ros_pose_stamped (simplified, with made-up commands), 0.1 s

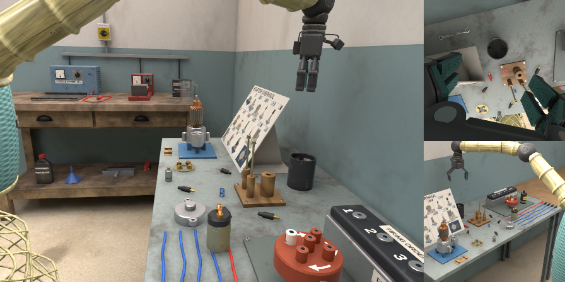R 935 -490 308, -1 0 -100, -80 -60 0, 104. Base. Camera 242 -1065 392, 52 81 -29, 85 -53 3
pose: {position: {x: 0.9350, y: -0.4902, z: 0.3079}, orientation: {x: -0.895, y: 0.446, z: 0.003, w: 0.001}}
gripper: {position: 0.1040}
base: {forward: 0.0000, left: 0.0000, turn_left: 0.000}

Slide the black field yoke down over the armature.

pose: {position: {x: 0.9392, y: -0.5048, z: 0.2712}, orientation: {x: -0.895, y: 0.446, z: 0.001, w: -0.001}}
